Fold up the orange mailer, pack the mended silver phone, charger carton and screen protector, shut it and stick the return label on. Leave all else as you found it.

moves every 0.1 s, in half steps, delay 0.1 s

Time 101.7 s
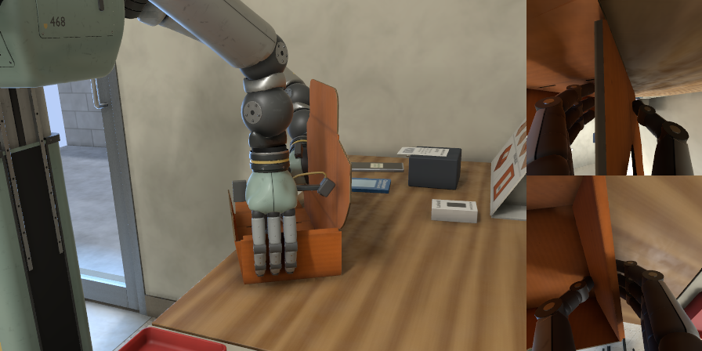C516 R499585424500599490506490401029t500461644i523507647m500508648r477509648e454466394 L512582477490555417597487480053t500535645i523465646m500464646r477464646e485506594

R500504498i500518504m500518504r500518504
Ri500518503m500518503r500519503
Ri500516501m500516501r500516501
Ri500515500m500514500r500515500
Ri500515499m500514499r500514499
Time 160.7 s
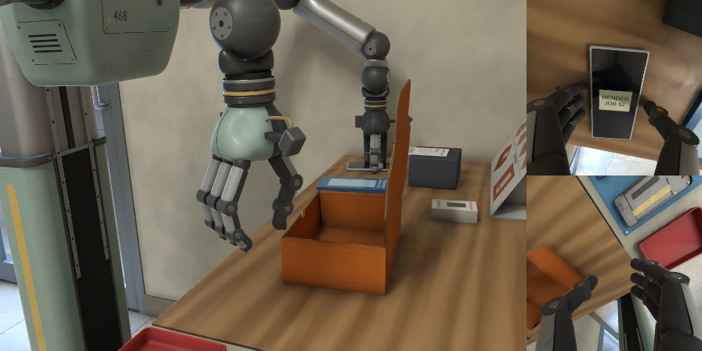C516 R494554388500600500418500442048t500466645i523532647m500532647r477532647e443448348 L570589578500600501477501403086t500553645i523450647m500449647r477449647e514472596

Li500505500m500505500r500505500
Lt500495500i500505500m500505500r500505500
Li500505500m500505500r500505500
Lt500494501i500505500m500505500r500505500
Li500505500m500505500r500505500
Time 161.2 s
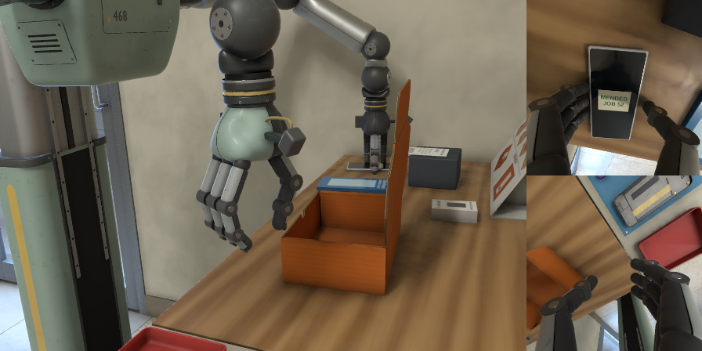C516 R494554388500600500418500442048t500466645i523532647m500532647r477532647e443448348 L570589578500600502477502403079t500552644i523456646m500455646r477455646e514472596

Lt500493501i500501500m500505500r500505500
Li500499500m500505500r500505500
Lt500492500m500505500r500505500
Lm500505500r500505500
Lm500505500r500505500
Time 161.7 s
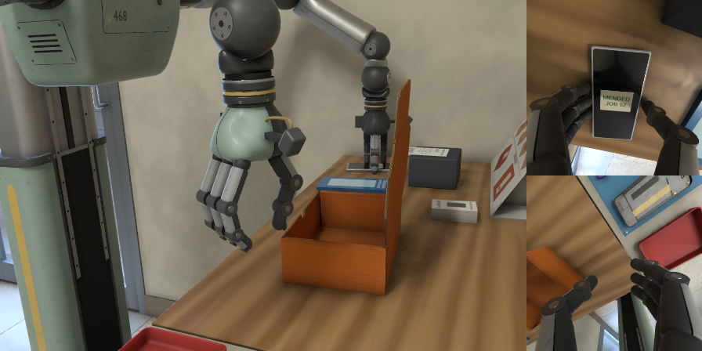C516 R494554388500600500418500442048t500466645i523532647m500532647r477532647e443448348 L570589578500600502477502403073t500550644i523457646m500460646r477459646e514472596

Lm500505500r500505500
Lt500493501m500505500r500505500
Lm500505500r500505500
Lt500497501i500501500m500501500r500501500
Lt500493501i500503500m500501500r500501500
Lt500490500i500504500m500503500r500503500
Lt500488500i500505500m500504500r500504500
hold
